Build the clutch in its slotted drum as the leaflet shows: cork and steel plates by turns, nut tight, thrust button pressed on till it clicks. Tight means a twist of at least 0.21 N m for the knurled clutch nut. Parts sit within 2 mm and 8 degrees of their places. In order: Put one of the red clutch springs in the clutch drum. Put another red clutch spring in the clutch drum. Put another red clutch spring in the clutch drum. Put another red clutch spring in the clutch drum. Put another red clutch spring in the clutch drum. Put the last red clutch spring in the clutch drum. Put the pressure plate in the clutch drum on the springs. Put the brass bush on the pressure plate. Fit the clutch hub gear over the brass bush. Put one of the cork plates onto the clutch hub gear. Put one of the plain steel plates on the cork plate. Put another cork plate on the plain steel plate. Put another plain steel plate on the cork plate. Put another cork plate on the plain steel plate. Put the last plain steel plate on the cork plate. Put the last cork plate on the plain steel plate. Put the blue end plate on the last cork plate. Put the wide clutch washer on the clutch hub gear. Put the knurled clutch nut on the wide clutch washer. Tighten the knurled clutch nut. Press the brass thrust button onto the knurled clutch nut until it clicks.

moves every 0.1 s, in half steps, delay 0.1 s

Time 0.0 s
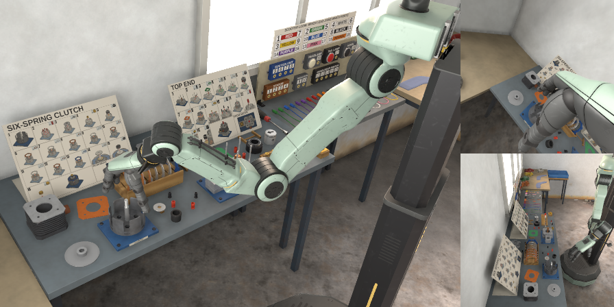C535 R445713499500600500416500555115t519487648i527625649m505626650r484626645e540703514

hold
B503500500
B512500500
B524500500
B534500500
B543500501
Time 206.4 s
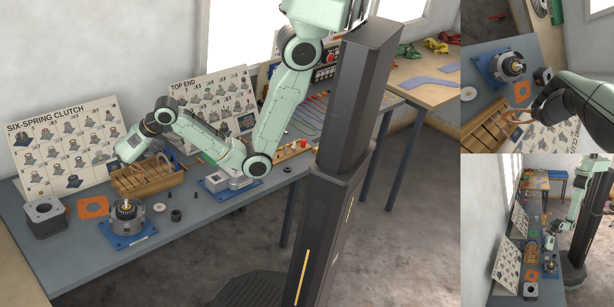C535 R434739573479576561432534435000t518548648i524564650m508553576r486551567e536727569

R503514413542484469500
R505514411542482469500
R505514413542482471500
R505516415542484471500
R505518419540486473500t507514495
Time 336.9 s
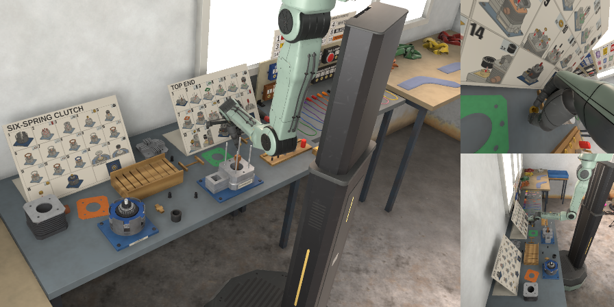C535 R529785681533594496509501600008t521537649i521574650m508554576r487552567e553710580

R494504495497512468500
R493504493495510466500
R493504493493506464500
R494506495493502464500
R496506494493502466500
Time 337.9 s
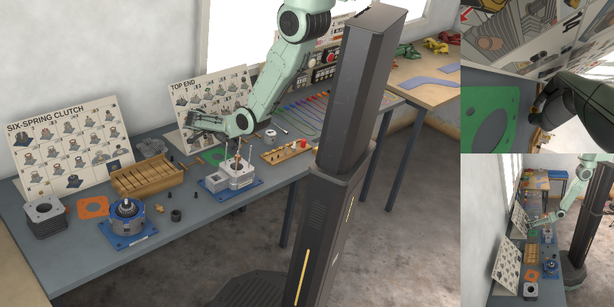C535 R529786677575565487518500598008t521537649i521574650m508554576r487552567e534704598

Rt501507499i500494499
Rt501506499i501495499m500500501r500499501
Rm500500503r500499502
R500502500500500498500
R500504500m500500503r500499502
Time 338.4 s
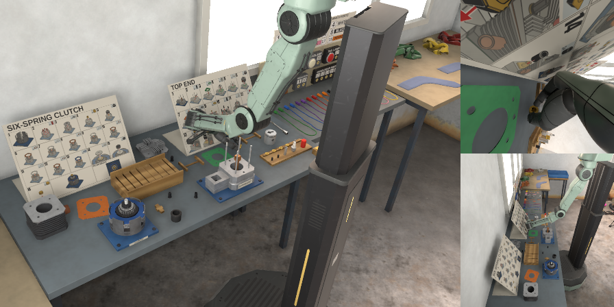C535 R529786677575564487517500598008t522537649i521575650m508553577r487551569e533704599

R498504500500500498500
R500504500t500504499i500495499
R500504500t500502500i500498500m500500499
Rt500499500i500501500r500501499
hold
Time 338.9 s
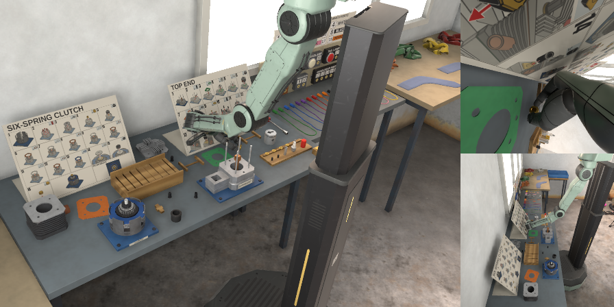C535 R529787678576563487517500598009t522536649i521575651m508553578r487550570e532703600

Rt500499500i500501500
Rt500499500i500501500
Rt500497500i499503500
Rt499494499i499506499m500500502r500499503
Rm500501504r500498506
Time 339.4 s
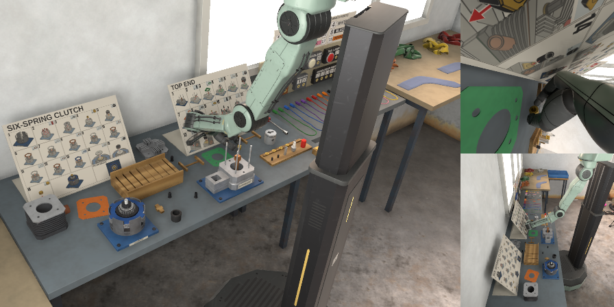C535 R529787678576563487517500598014t521533649i520579650m508553578r487551570e532703600

Rt499497500m500501505r500498508
Rt499500500m499499508r500499506
Rm500498506r500499504
Rm500499505r500500503
Rt499500500
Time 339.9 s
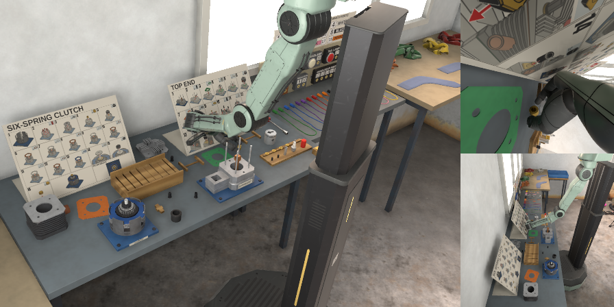C535 R529787678576563487517500598018t520530649i520583650m508552588r487548579e532703600

Rm500500502r500500501
Rt500498500i500501500
R502498500500500506500t500499500
R502496500501500514500t500499500
R506496498504500522500
R508496497506500528500
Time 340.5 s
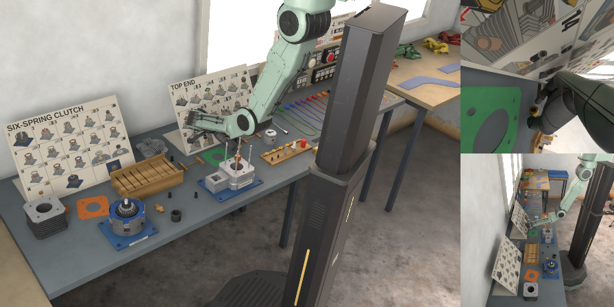C535 R529787678569571488518500598020t520529649i520584650m508552589r487548580e537706595

R508494497507500532500
R508494499507500534500
R508496499507500536500
R508496497507500536500
R510496497507500534500
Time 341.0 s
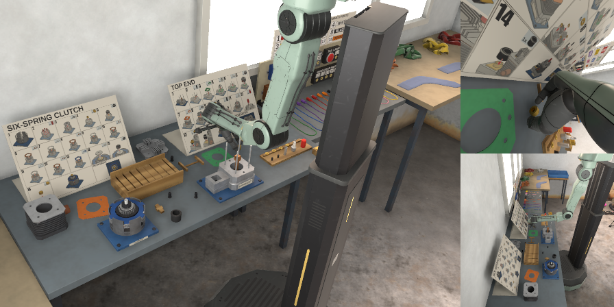C535 R530786677543590492518500598020t520529649i520584650m508552589r487548580e551710582

R510498497507500534500
R508498497507500536500
R508498497507500536500
R510498499507500534500
R510500497507500534500
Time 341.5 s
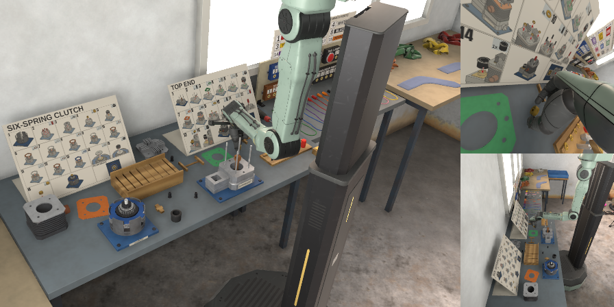C535 R531786677510599498518500598020t520529649i520584650m508552589r487548580e558711571

R508502497507500536500
R508502497507500536500
R510500497507500536500
R510502497507500534500
R508502499507502534500
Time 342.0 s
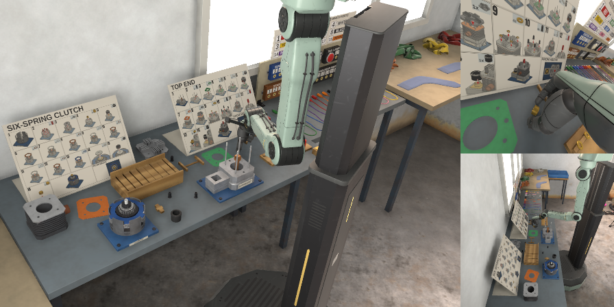C535 R531786677477597504517500599020t520529649i520584650m508552589r487548580e560710562

R508504497505502534500
R508504497507500532500
R508502499506500530500
R506504498504500530500
R506504500504500530500
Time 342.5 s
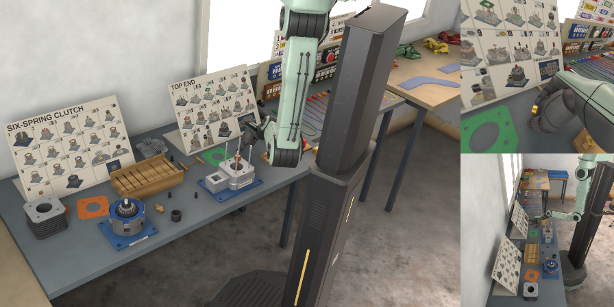C535 R532787676449585509517500598020t520529649i520584650m508552589r487548580e557710560

R506502500506500528500
R504502500504500522500
R502502500503502512500
hold
R500500498500500502500
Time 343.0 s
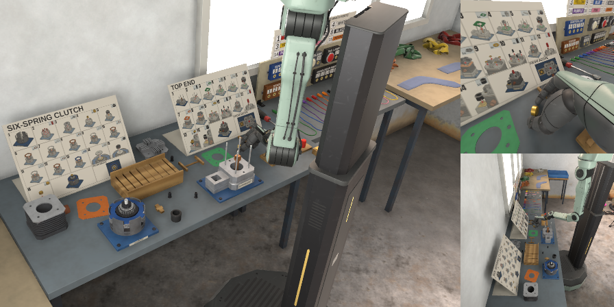C535 R533787676436576512518500598020t520529649i520584650m508552589r487548580e556710562

hold
hold
R502504500500504500500t500501500
R504506500500506500500t500505499i500496499m500500499r500500499
R502504498500504500500t500502500i500499500m499500500r499500500
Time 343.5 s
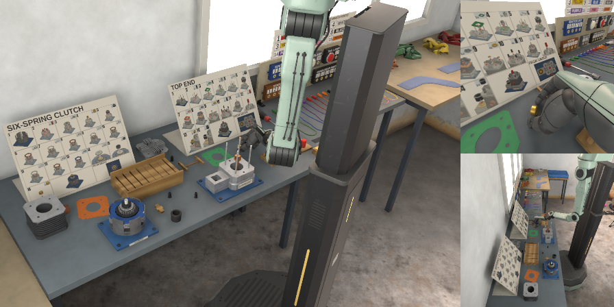C535 R533787676436575513520500598018t520530649i520583650m508552589r487548580e556710562

Rt500504500i500496500r500500501
R500500500t500503501r500500501
Rt500504500i500496500
Rt499504500i500496500
Rt499505500i500496501
